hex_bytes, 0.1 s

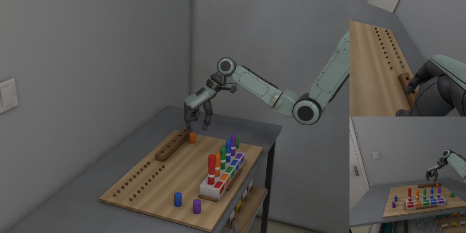R 92 757 1671, 1 100 0, -96 0 -27, 22, tips 19 27 148, 20 85 150, 8 52 89, -14 49 80. Base. Camera 899, 0 39 92, 100 0 0

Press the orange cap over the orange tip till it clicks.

6E67C68477F2805740CFE800800800800800800800800800800800800800800800
